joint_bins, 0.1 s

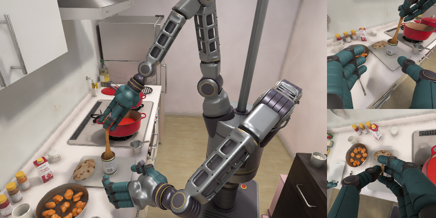R joints 95 -14 47 139 38 -6 75, 427 -661 1132, 41 -50 -76, -90 -35 -26, 0, tips 0 -13 231, 37 0 231, 0 15 235, -37 -1 231. L joints -20 75 3 61 55 67 -31, 660 -452 1046, -38 -86 -34, -92 40 0, 105, tips 0 68 232, 37 -65 234, 0 -65 234, -37 -65 235. Torso joints 117. Camera 1234 -70 1763, -82 -29 -49, -33 94 0

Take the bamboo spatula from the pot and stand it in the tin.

128 128 128 128 128 128 128 0 128 128 128 128 128 128 128 128 128 128 128 128 128 128 128 128 128 128 128 133 128 128 128 128 128 128 128 128 128 128 128 128 128
